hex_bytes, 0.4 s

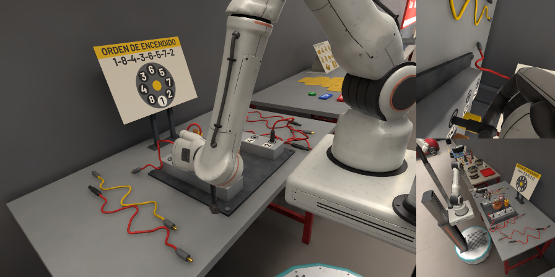R -44 392 701, 32 41 85, -93 -2 36, 1, tips 23 50 154, 26 80 156, 9 64 89, -14 62 79, -32 60 72. Base. Camera 1328, -3 43 90, 100 7 0

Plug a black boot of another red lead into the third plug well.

7948007CC800800800FFF7FF7D58217F4829822800800800800800800800800800800800800
